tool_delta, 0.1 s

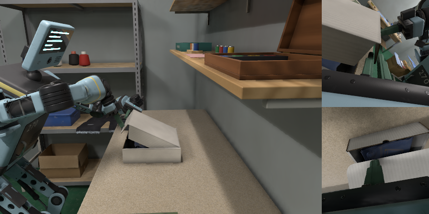R -201 396 1096, 43 90 0, -1 0 100, 0. L -189 407 1241, -14 21 -97, -84 -54 0, 11. Base. Camera 561, 0 27 96, 100 1 0

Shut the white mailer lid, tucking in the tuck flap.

R499500502500500500501 L500499494
